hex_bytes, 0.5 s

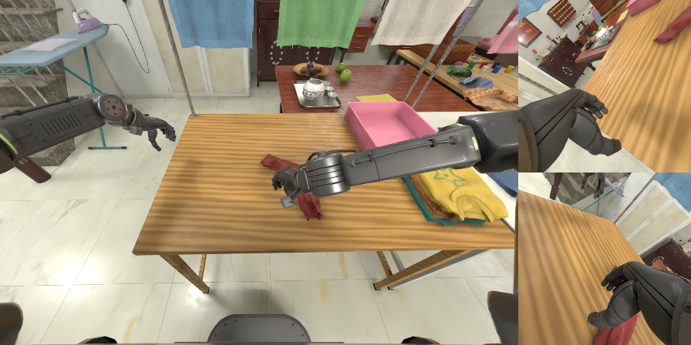R 67 435 306, -1 100 0, -46 -1 89, 47, tips 12 9 105, 18 69 105, 3 70 106, -10 70 102, -24 72 92. L -319 414 504, 0 100 0, -50 0 -87, 46, tips 12 -10 105, 18 -69 105, 3 -69 105, -11 -69 102, -23 -71 92. Base. Head 0 48. Camera 1306, 0 75 67, 100 0 0

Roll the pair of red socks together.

4886C59798027EABAA68E8008008008008008008008008008008008008008008008047FF7FE8008008006D9800800800800800800800800800800800800800800800800800800800800
